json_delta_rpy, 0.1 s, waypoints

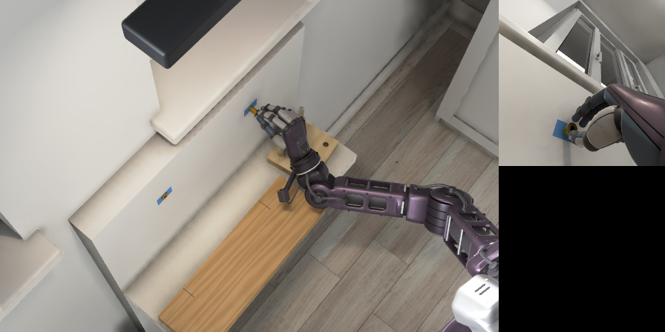R 642 -218 239, 100 0 0, 0 -26 97, 11, tips 12 27 105, 20 51 106, 6 52 105, -8 34 55, -18 33 50. Base. Camera 189 351 1569, 27 -32 -91, -76 -65 0

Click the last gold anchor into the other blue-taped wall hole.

{"arm": {"position": {"x": 0.0, "y": -0.1, "z": 0.0}, "grip": 0.06, "thumb": {"thumb_x": 0.0, "thumb_y": 3.9, "thumb_z": 0.0}, "index": {"index_x": 0.0, "index_y": -3.9, "index_z": 0.0}, "middle": {"middle_x": 0.0, "middle_y": -3.9, "middle_z": 0.0}, "ring": {"ring_x": -0.1, "ring_y": 0.0, "ring_z": -0.5}, "little": {"little_x": 1.0, "little_y": -0.6, "little_z": 0.5}}, "base": {"forward": 0.3, "left": -0.7, "turn_left": 0.0}}
